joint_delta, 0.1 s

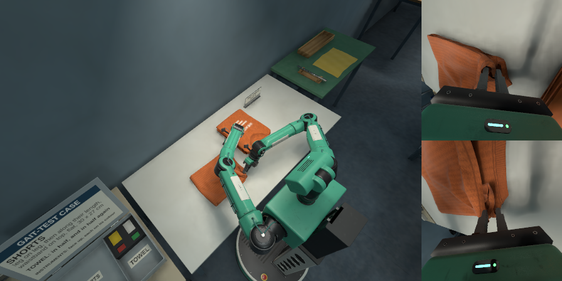R joints 69 49 -90 124 -103 56 75, 440 -88 850, 0 49 -87, -4 -87 -49, 19. L joints 86 -18 -113 45 -91 98 61, 635 -92 852, 1 50 -87, -4 -87 -50, 16. Torso joints 616. Base. Camera 47 514 2240, 44 -36 -82, -67 -74 -4

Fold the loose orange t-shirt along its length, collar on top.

R529502503512513550516517 L515510525518512486505519 B500500500
